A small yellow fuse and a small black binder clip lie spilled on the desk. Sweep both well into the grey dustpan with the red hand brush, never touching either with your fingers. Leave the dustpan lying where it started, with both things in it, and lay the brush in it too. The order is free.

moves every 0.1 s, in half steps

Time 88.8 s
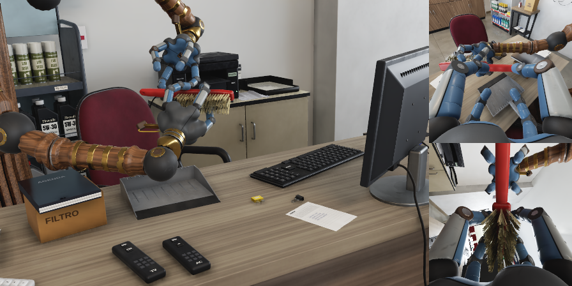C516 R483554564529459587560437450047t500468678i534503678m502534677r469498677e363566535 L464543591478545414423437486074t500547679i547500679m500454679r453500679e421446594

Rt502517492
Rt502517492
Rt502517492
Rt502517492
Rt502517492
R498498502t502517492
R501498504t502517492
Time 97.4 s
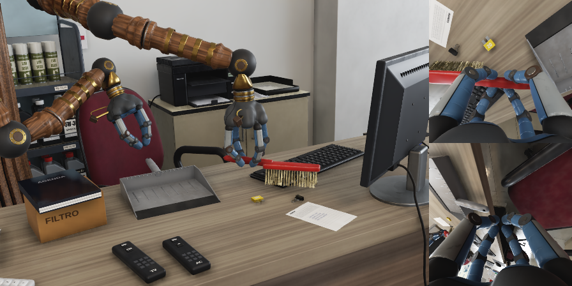C516 R430605629541589479540504592012t500484678i516500679m500516679r482500678e348578562 L518604569504600499414503449029t500525677i524501678m500476677r476499676e419500591

R502536502496500499500t500499500m500501500 L498496500t499485492
R502534500498498498500t500498501i502500501 Lt499485492
R499532496498500498500 Lt499485492r517514491
R499528496498500498500 Lt499485492i477487486
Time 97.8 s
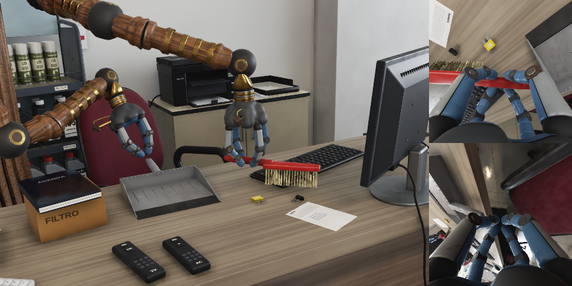C516 R431613629541588476540507591014t500483679i516500679m500516679r483500679e346579563 L518604569504600499414503449029t500525677i524501678m500476677r476499676e419500591

R500516498 Lt499485492
Lt499485492
Lt499485492
Lt499485492
Lt499485492
Lt499485492i477486486
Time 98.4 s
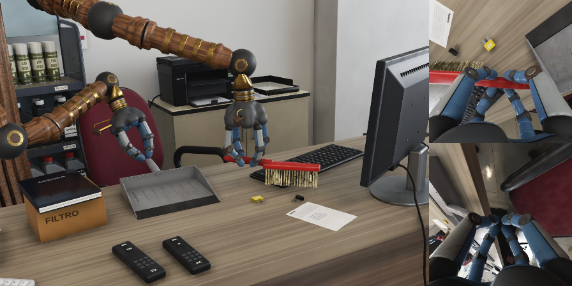C516 R431615629541588475540507592014t500483679i516500679m500517679r483500679e345579563 L518604569504600499414503449029t500525677i524501678m500476677r476499677e419500591

R498500498 Lt499485492
L498494498t499485492
R500500498 Lt499485492
Lt499485492
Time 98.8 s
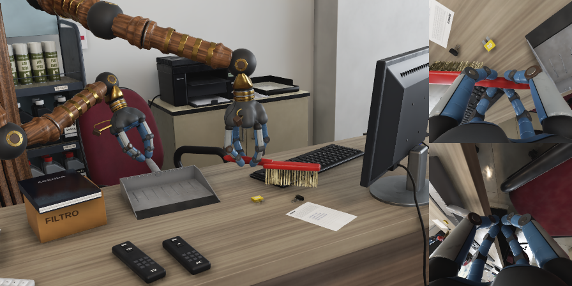C516 R431616628541588475540507592014t500483679i516500679m500517679r483500679e345579562 L518604568504600499414503449029t500525677i524501678m500476677r476499677e419500591

Lt499485492
Lt499485492
R500498498 L495510503499500496500t499485492
R502498491 L493532504498500492500t499485492
R503498485 L493544505498506492500t499485492
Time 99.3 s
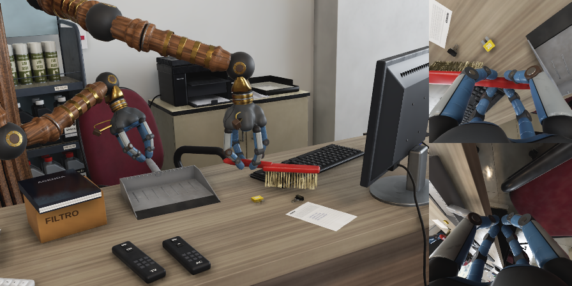C516 R432616627541588475540507592014t500483679i516500679m500517679r483500679e345579562 L518608569505600499414504450029t500525677i524501678m500476677r476499677e417502590

R505498485 L495540513499516494500t499485492
R505500485 L501524524499528496500t499486492e515512515
R505500485 L504508532500542498500t499485492e522502516
R505498485 L507500533500548500500t499485492m513523486e522502516
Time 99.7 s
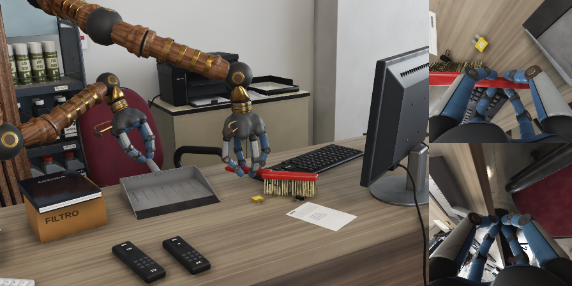C516 R433616624541588476540507592014t500483679i516500679m500517679r483500679e343579561 L519613573507600497405506469029t500525677i524501678m500476677r476499677e418504592

R505498485 L508502531500550500500t499485492e522506518
R504498489 L509500523500550500500t499485492e527506523
R501500496 L507500515500550500500t499485492e528506527
L501500506500548500500t499485492e523508522
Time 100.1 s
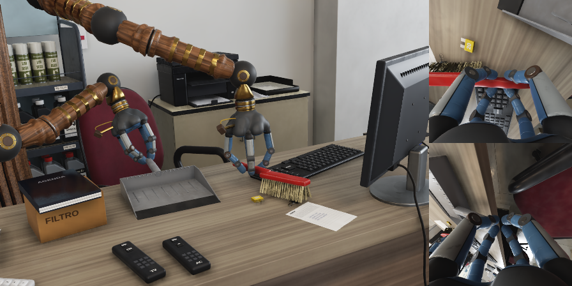C516 R434616621541588476540507592014t500483679i516500679m500517679r483500679e342580560 L521614577506600495400506507029t500525677i524501677m499476677r476499677e421504594

L493500493502544500500t499485492r518514490
L477500476502534500500t499485492
L457500460500518500500t499485491
L444500454500506500500t499485492
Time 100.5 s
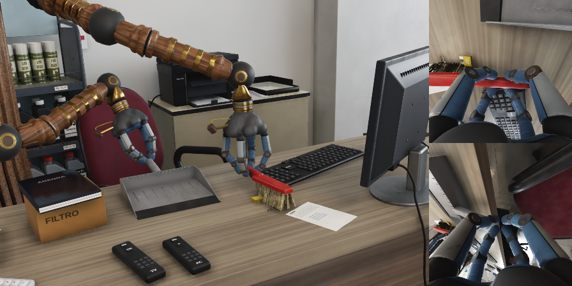C516 R434616621541588475540507592014t500483679i516500679m500517679r483500679e342580560 L517614573504600494405506531029t500525677i524501678m499476677r476500677e417504591

L438498455500504500500t499485492e462494461
L443500458502506502500t499485492e467494470
L449498461503512504500t499485492
L459498467505520503500t499490495i485489492m511515492r511510494
